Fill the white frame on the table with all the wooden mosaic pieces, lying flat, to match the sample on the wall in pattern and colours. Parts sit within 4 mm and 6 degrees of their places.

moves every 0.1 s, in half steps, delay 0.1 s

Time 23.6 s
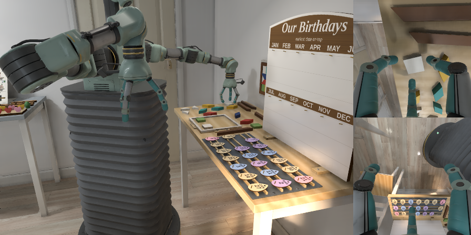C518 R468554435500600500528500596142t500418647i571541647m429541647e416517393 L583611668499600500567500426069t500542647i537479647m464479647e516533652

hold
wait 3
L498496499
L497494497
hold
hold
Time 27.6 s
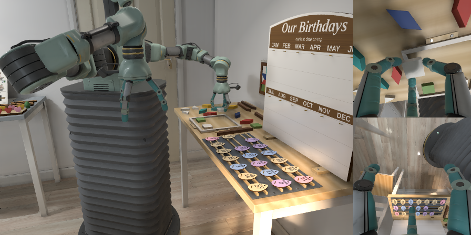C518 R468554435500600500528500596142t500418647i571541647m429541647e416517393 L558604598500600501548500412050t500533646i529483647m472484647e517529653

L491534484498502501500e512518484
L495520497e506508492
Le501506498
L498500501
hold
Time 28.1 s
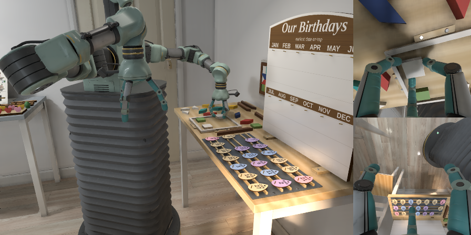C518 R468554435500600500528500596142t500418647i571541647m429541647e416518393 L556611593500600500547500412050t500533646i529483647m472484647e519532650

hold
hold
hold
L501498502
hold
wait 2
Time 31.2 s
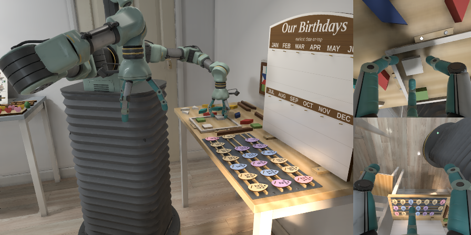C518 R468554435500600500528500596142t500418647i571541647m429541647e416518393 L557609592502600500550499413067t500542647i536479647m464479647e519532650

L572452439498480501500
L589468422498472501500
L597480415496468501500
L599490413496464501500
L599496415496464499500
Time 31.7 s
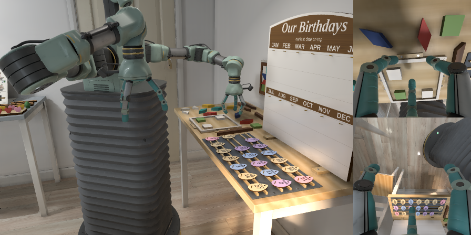C518 R468554435500600500528500596142t500418647i571541647m429541647e416518393 L574602578501600498564498423068t500542647i536479647m464479647e530530636

L595508416498466499500
L593518421498470499500
L577532433498476501500
L559540449498484501500
L533540470
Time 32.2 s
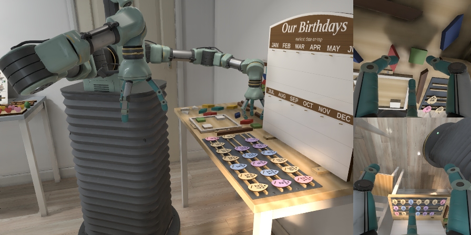C518 R468554435500600500528500596142t500418647i571541647m429541647e416518393 L594605561500600496580498440068t500542647i536479647m464479647e540533610

L517532487
L504518499
L501508502
hold
hold
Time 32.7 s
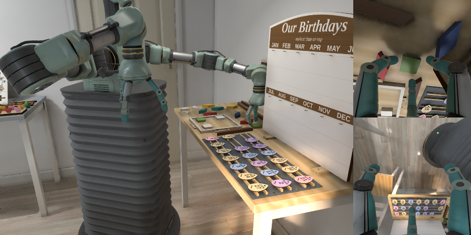C518 R468554435500600500528500596142t500418647i571541647m429541647e416518393 L597611558500600496581497442068t500542647i536479647m464479647e541538602

hold
L496510501499500498500t500496500i496502500m504502500
L497520503t500495500m505503500
L497522503t500495500i496503500
L499514502t500495500i496503500m505503500
Lt500495500i496503500m505503500
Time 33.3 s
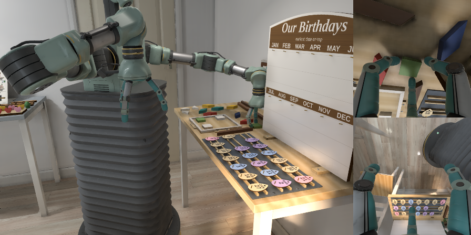C518 R468554435500600500528500596142t500418647i571541647m429541647e416518393 L597614558501600496581497442059t500537647i533481647m468481647e541539601

Lt500495500i495502500m505503500
Lt500495500i495502500m505503500
Lt500499500i498501500m502501500
Lt500499499i498502499m502502499
hold
Li498501499m502501499
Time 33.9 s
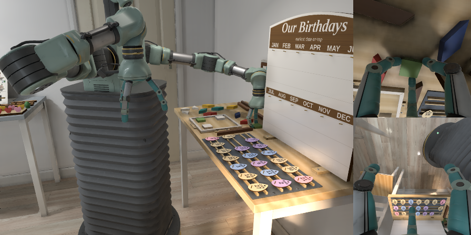C518 R468554435500600500528500596142t500418647i571541647m429541647e416518393 L597614558501600496581497442051t500534647i529483647m472484647e541540601

hold
L497490503
L495480504
L489462511
L477452521
L453450540500498500500
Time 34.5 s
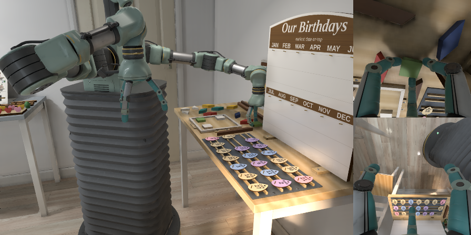C518 R468554435500600500528500596142t500418647i571541647m429541647e416518393 L596611558501600496581497442051t500534646i529483647m472484647e541538603

L428456555500496500500
L403470553500494500500
L386482539501492502500
L381494512501492502500
L385506490
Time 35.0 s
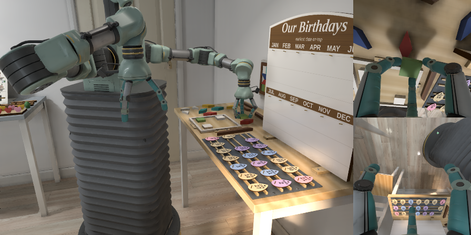C518 R468554435500600500528500596142t500418647i571541647m429541647e416518393 L579604567502600496583496445051t500534646i529483647m472484647e536533623

L407522478499496502500
L432534477
L461536486
L481528493
L494516500
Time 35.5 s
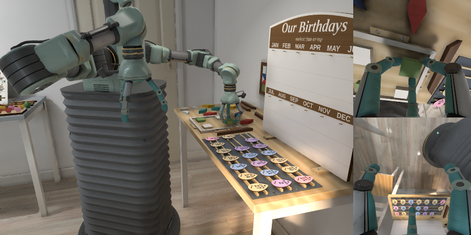C518 R468554435500600500528500596142t500418647i571541647m429541647e416518393 L563610563501600496585497447051t500534646i529483647m472484647e533537629

hold
hold
hold
L499502502
L499504502
L499508502
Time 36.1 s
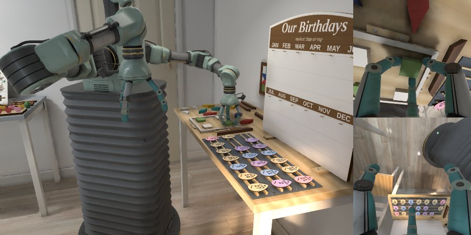C518 R468554435500600500528500596142t500418647i571541647m429541647e416518393 L563612563501600496585497447051t500534646i529483647m472484647e533538628

L501506502
hold
hold
hold
Lt500499500i499502499
Li500501500m501500500
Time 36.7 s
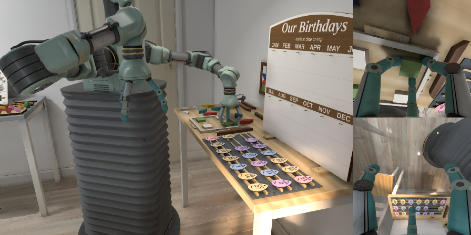C518 R468554435500600500528500596142t500418647i571541647m429541647e416518393 L563613563501600496585497447051t500534646i529483647m472484647e533539628

Lt500501500i501499500m499500500
Lt500502500i501498500m498499500
hold
hold
Lm498499500
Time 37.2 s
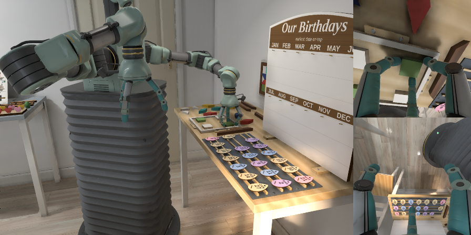C518 R468554435500600500528500596142t500418647i571541647m429541647e416518393 L563613563501600496585497447055t500536646i531482646m470483647e533539628

L498492501m499499500
L498486501
L499474502
L499464502
L499464502
L496472501
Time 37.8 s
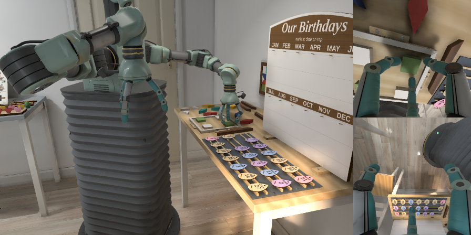C518 R468554435500600500528500596142t500418647i571541647m429541647e416518393 L563609564501600496585497447056t500536646i531482646m469482647e533537629

L498484501
L498492501
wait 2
Li501500500
Lt500507502i506497502m494497501
Lt500518504i519489504m481489504
